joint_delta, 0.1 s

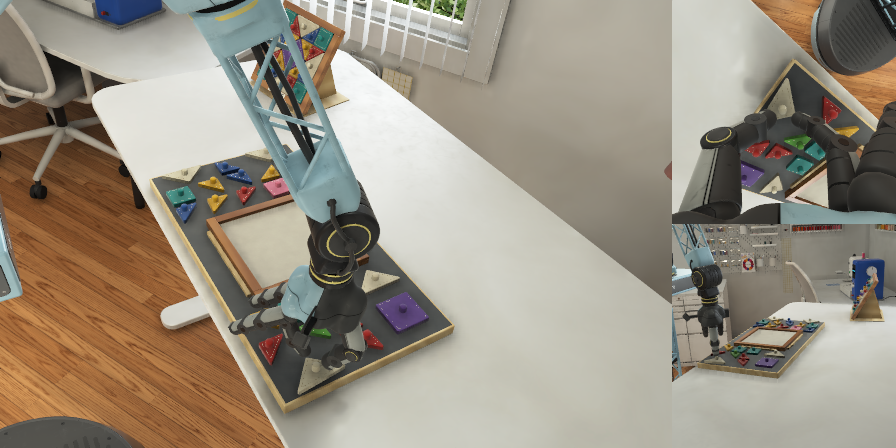R joints 43 39 14 119 -18 26 -142, 532 -278 80, -3 4 -100, -59 81 5, 19, tips 0 -22 176, 30 125 157, 0 20 178, -30 125 157. Torso joints 621. Base. Camera 229 -751 822, 42 63 -65, 87 -49 8

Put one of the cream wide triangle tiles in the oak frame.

R492517488500498482500501t500500500i500500500m500500500r500500500 B500500500
